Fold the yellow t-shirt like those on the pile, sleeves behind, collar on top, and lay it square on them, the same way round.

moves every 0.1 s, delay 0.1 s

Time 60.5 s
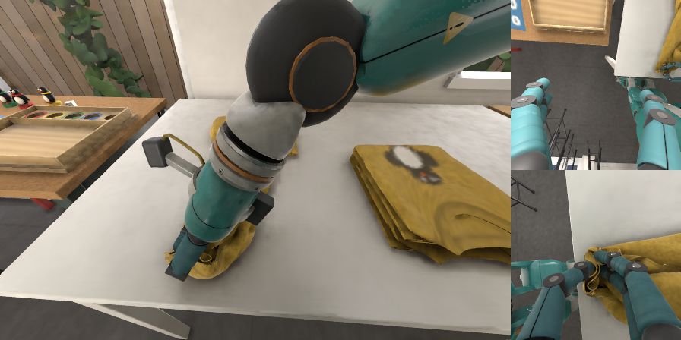C542 R475556275450585488514522597000t500492644i512508645m488507645e575479283 L385471289500600499600500494126t500575645i512426647m488426647e362433221 E503542

R500500500t500479501i500520501m500523501
Rt500491500i500510500m500518500
Rt500498500i500503500m500514500
Rm500511500
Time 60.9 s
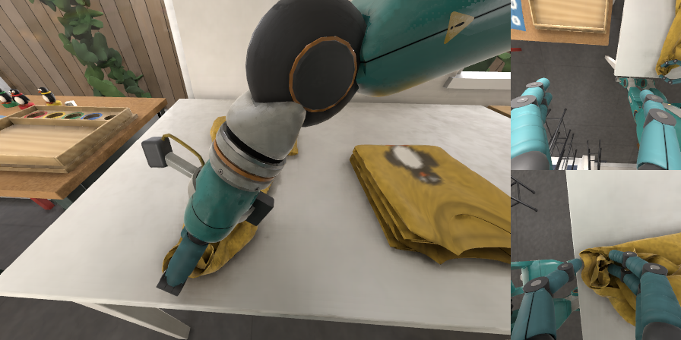C542 R475556275449585488514522597042t500470645i512528646m488529646e575479283 L385471289500600500600500494126t500575645i512426647m488426647e362433221 E503542

hold
Rm500505501
Rm500503501
Rm500502502
R501500501t500498500i500503500m500504502 Lt500497500i500504500m500504500
R503493502499502500500m500503502 L501500501500499500500t500488500i500512500m500512500
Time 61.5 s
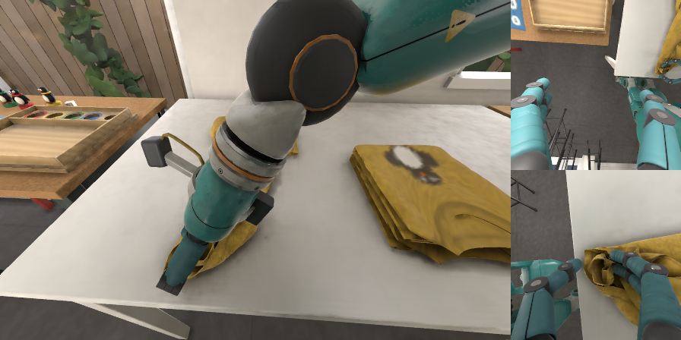C542 R475556275450585488514522597043t500471646i512528646m488533646e575479283 L385471289500600499600500494126t500575645i512426647m488426647e362433221 E503542

R506484504498503500500t500498500i500502500 L502501502500498500500t500488500i500512500m500512500
R510473508497505500500e513478500 L504502504500496500500t500490500i500511500m500511500
R514464510496507499500m500497499 L506503506501494500500t500493500i500511500m500511500
R517464512495510499500m500496499 L508504507501493500500t500494500i500511500m500511500
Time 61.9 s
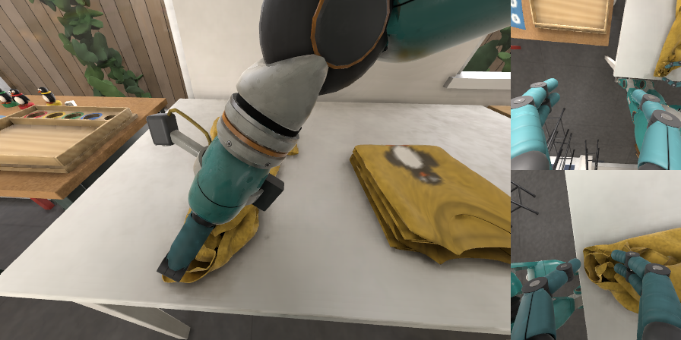C542 R479547277449585489520525595047t500469646i512530646m488535648e580470283 L386472291501600500600499499105t500562646i512440647m488440647e361437224 E503542

R518470513495512498500m500496499 L509505508501492500500t500494500i500511500m500511500
R518476513495514497500m500497500 L509506509501491500500t500494500i500511500m500511500
R517479513495516497500 L509506509502491500500t500493500i500511500m500511500
R518480512496516497500 L510507510502491499500t500492500i500511500m500511500
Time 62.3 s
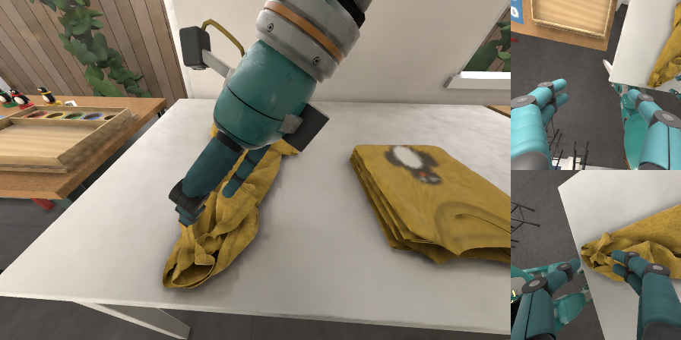C542 R487535283450586492539530587045t500469645i512530646m488531647e588462280 L390474294500600501599499512085t500555646i512453647m488453647e361443230 E503542

R518481512496516496500 L511508511502491499500t500491500i500512500m500512500e501506511
R518482512496516496500 L512509512502491499500t500491500i500512500m500512500e502505512
R518483513496516497500 L512509512502491499500t500491500i500505500m500505500e502507513
R519484513496516497500 L512509512501491499500t500492500i500505500m500505500e502506512
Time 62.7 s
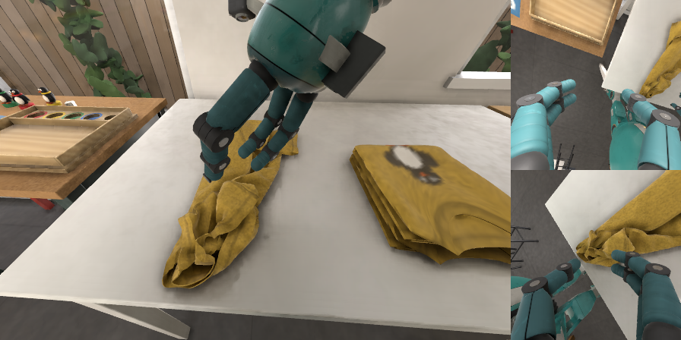C542 R495526288453588499560533573045t500469645i512530646m488530647e594455277 L395477299501600504597498525061t500545646i512466647m488466647e361446236 E503542

R518484513496516496500 L512509513502491499500t500489500e503504512
R518485513496516496500 L513509514502491499500t500498499i500504499m500504499e503506513
R517487513496516497500 L513511513502491499500t500490498i500509498m500509498
R517489513495516497500 L514512514502491499500t500498500i500501500m500501500
